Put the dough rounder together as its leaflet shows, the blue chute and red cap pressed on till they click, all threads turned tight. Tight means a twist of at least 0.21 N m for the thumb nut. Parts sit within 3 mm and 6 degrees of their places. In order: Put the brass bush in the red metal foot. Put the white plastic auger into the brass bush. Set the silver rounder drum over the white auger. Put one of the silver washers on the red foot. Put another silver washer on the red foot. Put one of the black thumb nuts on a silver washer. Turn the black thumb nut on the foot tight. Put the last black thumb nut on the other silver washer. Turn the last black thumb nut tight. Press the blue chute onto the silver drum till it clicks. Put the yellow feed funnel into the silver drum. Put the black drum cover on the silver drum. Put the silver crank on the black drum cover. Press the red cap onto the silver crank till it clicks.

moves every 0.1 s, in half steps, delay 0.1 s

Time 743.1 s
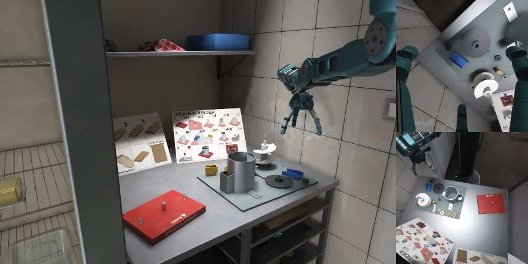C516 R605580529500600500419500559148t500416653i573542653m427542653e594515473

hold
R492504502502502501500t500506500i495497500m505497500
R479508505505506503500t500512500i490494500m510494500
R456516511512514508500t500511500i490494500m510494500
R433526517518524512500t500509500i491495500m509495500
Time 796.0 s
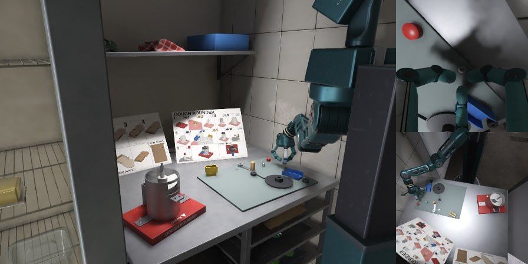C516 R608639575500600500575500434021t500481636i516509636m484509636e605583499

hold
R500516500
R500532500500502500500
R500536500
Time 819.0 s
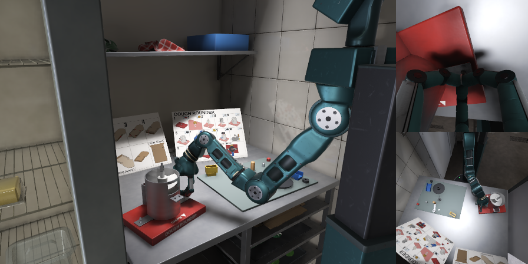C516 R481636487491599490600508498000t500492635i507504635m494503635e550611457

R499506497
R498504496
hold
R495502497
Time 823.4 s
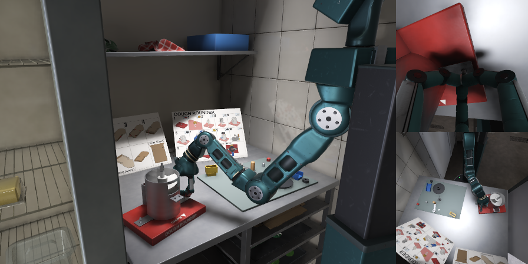C516 R482635486492599490600508498000t500492635i507504635m494503635e550611456

R493502500
R495506501
R499506502
R502506501
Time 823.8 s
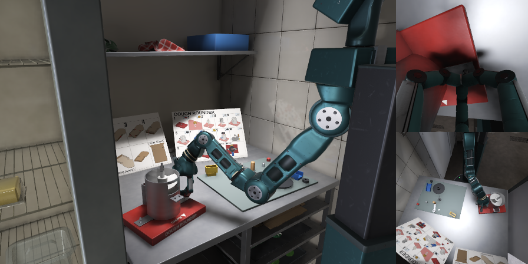C516 R481635486492599490600508498000t500492636i506504635m494503635e549611457

R501506503
R498504503
R500504504
R500502504
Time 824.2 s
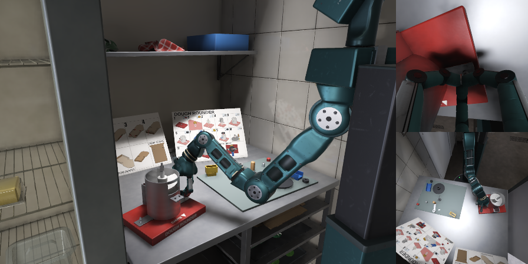C516 R480635487492599490600508498000t500491636i506504635m494503635e549611457

R500500504
R499502502
R500504500
R501506498
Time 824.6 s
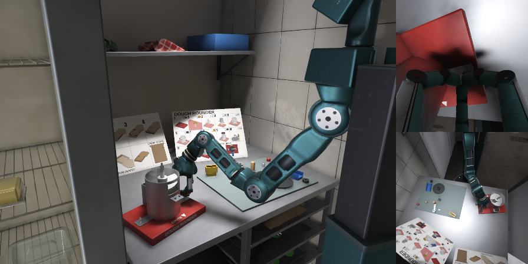C516 R480636487492599490600508498000t500491636i506504635m494503635e549610457

R499508497
hold
R501508498
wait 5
R501506498
hold
hold
hold
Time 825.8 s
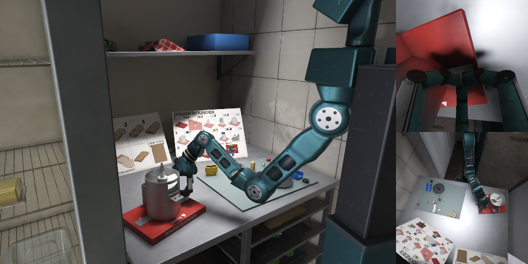C516 R480636487492599490600508498000t500491635i506504635m494503635e549611457

R500508500
hold
hold
R502506501
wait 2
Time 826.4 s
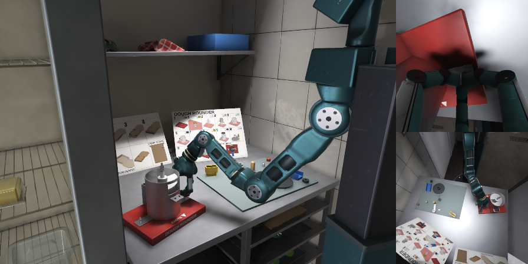C516 R480636487492599490600508498000t500491635i506504635m494503635e549610457

R500494500
R502486501
R503478499
R504476498
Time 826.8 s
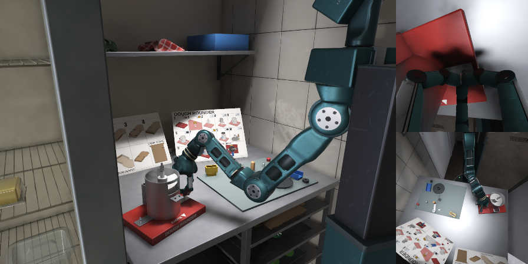C516 R481633487492599490600508498000t500491636i506504635m494503635e548610458

R505476496
R505482496
R503490499
R500496500
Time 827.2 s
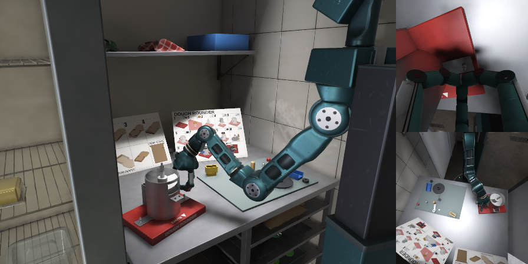C516 R482629487492599490600508498000t500491636i506504635m494503635e548609458

hold
hold
R521504515503504495500
R547506534506510487500
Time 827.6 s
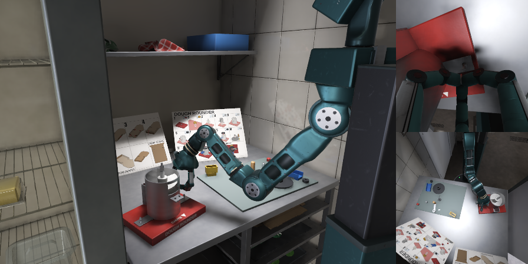C516 R483629488493599491600507497000t500491636i506504635m494503635e548609458

R574510552507516481500
R593512566509520477500
R604514575511520474500i495497496m501499500
R608516577512522472500
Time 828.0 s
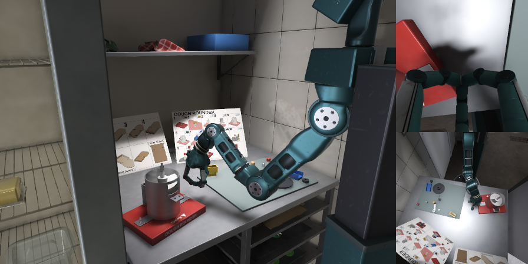C516 R502632501508600497598492484000t500491636i506504635m494503635e553611462

R607520574512522472500i496498496m502499498
R603526572514520473500
R586536562514518478500
R567544548510514483500
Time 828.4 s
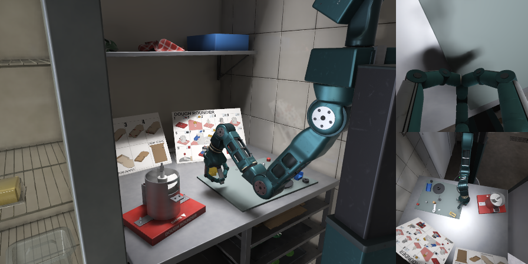C516 R524638517526597503592477467000t500491636i507504635m494503635e559612464

R538544526506508490500
R512536507
R500522500
hold
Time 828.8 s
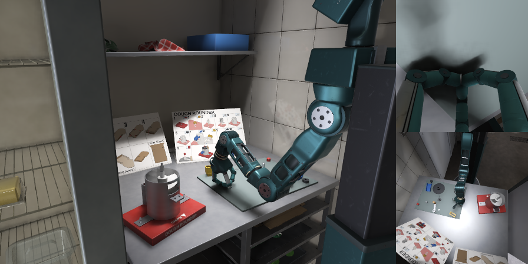C516 R529645520530595505589473463000t500491636i507504635m494503635e562614463

hold
hold
Rt500501499i498499498m501499499
R498500499t500500501i499500500m501500500
Rt500499500i501500500m499501500
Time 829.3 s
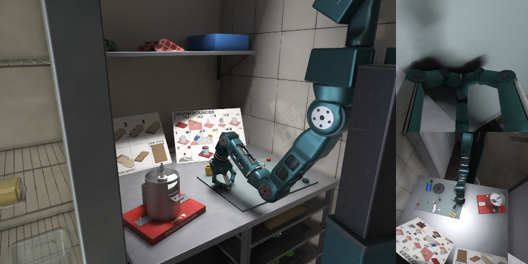C516 R529645520530595505589473464000t500491636i507504635m494503635e562614462

R500498500501500498500t500498500i501501500m498501500
R500496500t500497499i502501499m497501499
R500494500500500500500t500497500i503501500m497502500
R499492502500500504500t500492500i508505500m492505501
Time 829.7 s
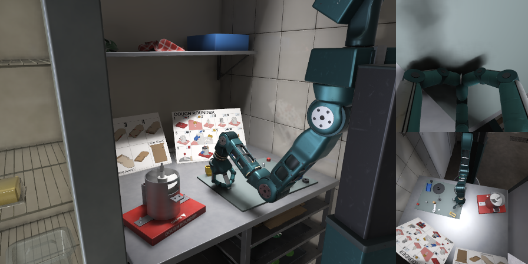C516 R529645520531595505589473464005t500488636i509505635m491505634e562614462

R499488502499500509500t500491501i509505501m491505502
R499484502497500517500
R499482502494500525500m496502501
R498482503495500527500
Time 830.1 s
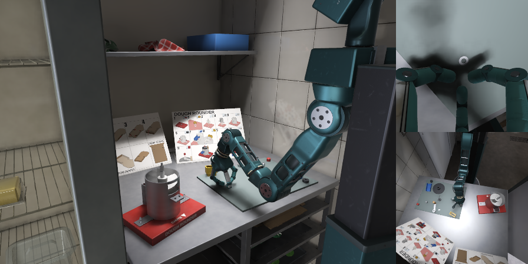C516 R528641520519598503592483464024t500479637i517510636m483510636e564614464

R495484504497500528500m499501500
R495486504497500524500
R496490502496500518500
R497496501498500511500
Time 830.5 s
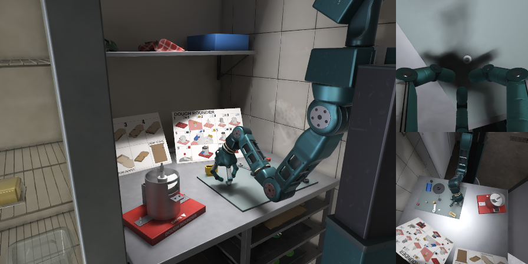C516 R527638521502600501593499464025t500479637i518510636m482510636e568615464

hold
hold
hold
R507504516498500499500
R512510531
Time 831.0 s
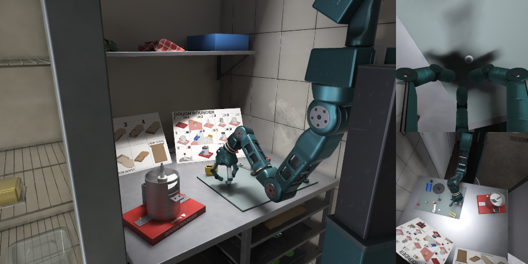C516 R527639521500600501593500464025t500479637i518510636m482510636e569615465

R510518530
R507524519
R505528508
R502528501
